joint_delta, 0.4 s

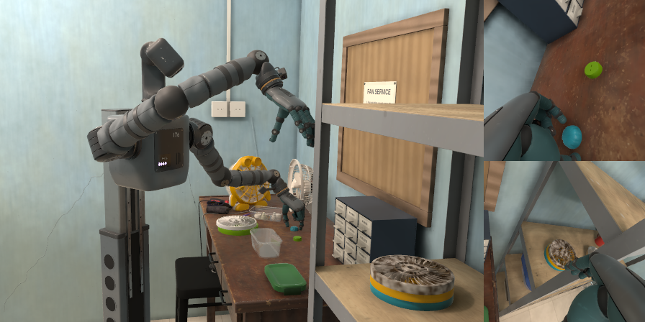R joints 115 5 -77 67 -106 96 -120, 514 42 1201, 0 0 -100, 100 0 0, 96, tips 15 -12 123, 21 106 124, 4 106 125, -13 107 122, -28 104 102. L joints -16 42 62 56 67 -71 -80, 218 622 769, 1 14 -99, -100 8 0, 30, tips 15 -16 124, 15 -79 125, 6 -43 74, -10 -40 66, -21 -39 60. Torso joints 735. Camera 1054 -960 1328, -56 81 -16, 82 57 1

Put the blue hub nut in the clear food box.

R500498500497500500499500 L508501494482500508487498t500497500i500503500m500500500r500500499l501500500
